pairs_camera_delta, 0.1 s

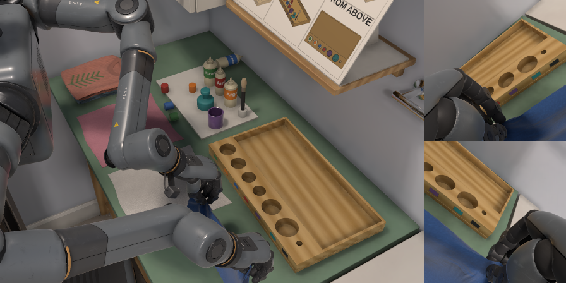R 68 258 986, 0 72 69, 88 -33 34, 0, tips 18 47 120, 25 59 125, 6 57 124, -13 51 121. L -20 129 1089, 1 72 69, -87 34 -34, 0, tips 19 -44 121, 25 -59 123, 6 -50 126, -13 -49 121. Camera 991, -1 -72 -69

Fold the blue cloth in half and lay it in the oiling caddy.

R: position x=+3 y=-9 z=-6 rotation rx=+0.0 ry=+0.0 rz=+0.1 thumb thumb_x=+4 thumb_y=+24 thumb_z=-13 index index_x=-2 index_y=-23 index_z=-10 middle middle_x=+0 middle_y=-9 middle_z=-4 ring ring_x=+0 ring_y=-1 ring_z=+0 | L: position x=+3 y=-10 z=-7 rotation rx=+0.1 ry=+0.0 rz=+0.1 thumb thumb_x=+3 thumb_y=-28 thumb_z=-15 index index_x=-1 index_y=+16 index_z=-6 middle middle_x=+0 middle_y=+13 middle_z=-7 ring ring_x=+0 ring_y=+0 ring_z=+0
